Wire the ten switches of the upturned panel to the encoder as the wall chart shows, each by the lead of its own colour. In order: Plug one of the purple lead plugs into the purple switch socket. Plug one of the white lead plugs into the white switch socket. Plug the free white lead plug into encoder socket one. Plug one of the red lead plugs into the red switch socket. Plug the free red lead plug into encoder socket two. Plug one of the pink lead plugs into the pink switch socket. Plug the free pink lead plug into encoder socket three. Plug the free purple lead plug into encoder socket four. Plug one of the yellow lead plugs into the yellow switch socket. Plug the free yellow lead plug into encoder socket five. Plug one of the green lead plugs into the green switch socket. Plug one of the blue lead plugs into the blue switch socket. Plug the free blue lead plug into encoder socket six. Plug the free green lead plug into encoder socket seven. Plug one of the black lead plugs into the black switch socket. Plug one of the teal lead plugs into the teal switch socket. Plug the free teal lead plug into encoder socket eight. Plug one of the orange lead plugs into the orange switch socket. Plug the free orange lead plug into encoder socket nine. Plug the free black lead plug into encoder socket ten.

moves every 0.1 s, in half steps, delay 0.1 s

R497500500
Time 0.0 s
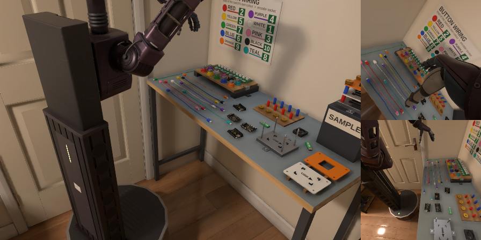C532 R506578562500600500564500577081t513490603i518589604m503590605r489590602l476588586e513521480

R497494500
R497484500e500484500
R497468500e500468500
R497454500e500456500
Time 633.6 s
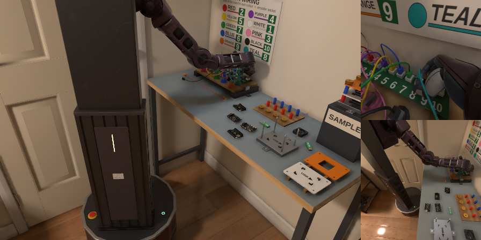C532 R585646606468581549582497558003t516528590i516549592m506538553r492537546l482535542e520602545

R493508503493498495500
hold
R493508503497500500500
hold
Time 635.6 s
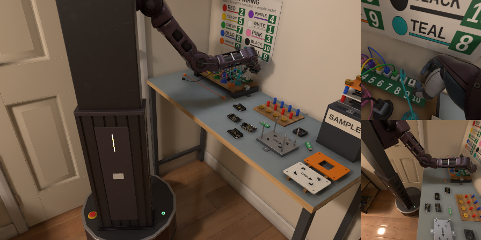C532 R590638594479587545586494550011t515523591i515556591m506537562r492534555l482533550e518604539

R497464393479538471500e441538451
R492474384476540471500e433536460
R479492380472542470500
R464510384470540474500
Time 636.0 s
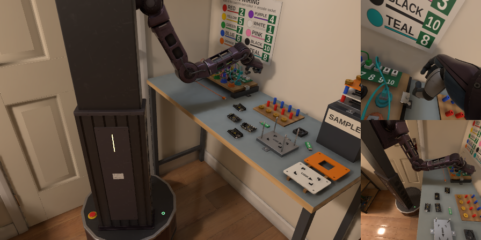C532 R591632572508594533594482528011t514523591i515556591m506537562r492533556l482533550e506612529

R442536395466532479500
R426556411463520483500
R414570442460498491500
R412572469457480499500
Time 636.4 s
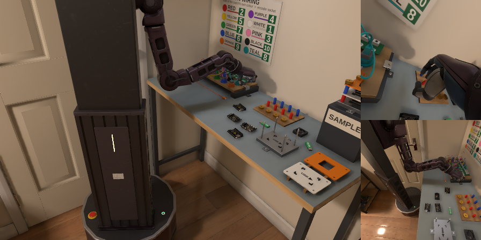C532 R580639551526596507595473515011t514523591i515556591m506537562r492533556l482533550e487618523

R421556501459466506500e460494442
R432540523463458511500e491488440
R445526537468456511500e512488455
R453518545470454511500
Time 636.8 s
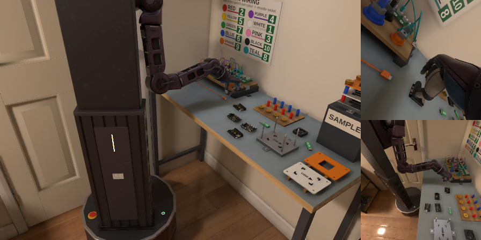C532 R565650551524596487589484543011t514523591i515556591m506537562r492533556l482533550e477618513

R462514547474458509500
R470514542478464507500
R479520534487476505500
R487522525493488503500
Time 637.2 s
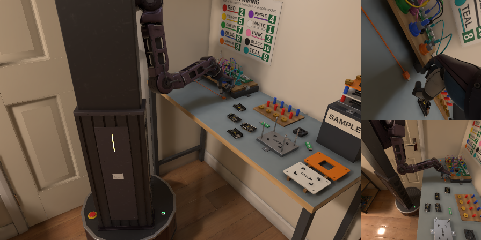C532 R558653559524594476574498567011t514523591i515556591m506537562r492533556l482533550e480617509

R492516514
hold
hold
hold
R498516503500494500500
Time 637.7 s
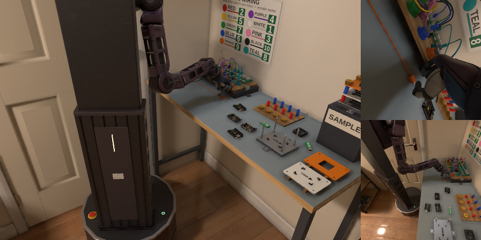C532 R557656561524594475572500569011t514523591i515556591m506537562r492533556l482533550e481617510

R498530506500490500500
R499532504
R499522504
R498514503
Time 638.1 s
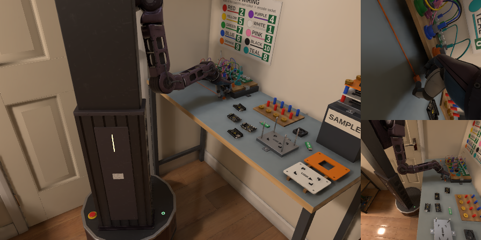C532 R557660562525594476569500573011t514523591i515556591m506537562r492533556l482533550e481617509

R499510502
R499504502500500500500
hold
R500502500t500505500i500496501
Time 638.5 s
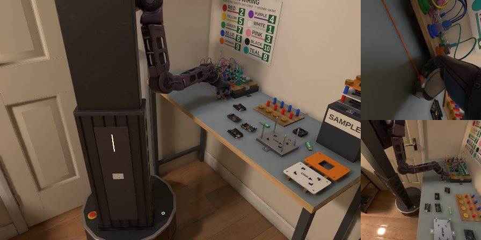C532 R557662562525594477569499573011t514523590i515556591m506537562r492533556l482533550e481617510

hold
Ri500496500
Ri501495500
hold
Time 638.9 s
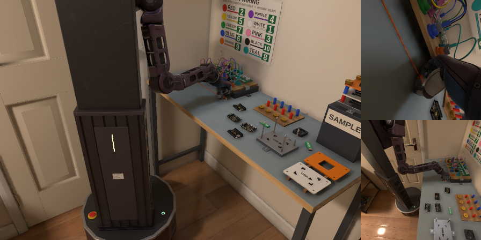C532 R557662562525594477569499573005t514527590i515553591m506537562r492533556l482533550e481617510

Rt500497500i500500501
Rt501504497i501495497m500500499r500501499l500500499
Rt502512493i502489493m500500497r500500497l500500498
R497502500t502517491i503485491
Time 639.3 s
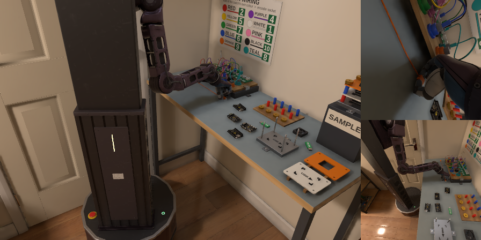C532 R557662562525594477569499573004t514527590i515550590m506537562r492534555l482533549e481617510

Rt502513493i502488493m500500497l501500498
Rt502511494i502490494m500500497r500500498l501501498
Rt502509496i501492496r500500498
Rt502510495i500491495m500500497r500500498l500500498
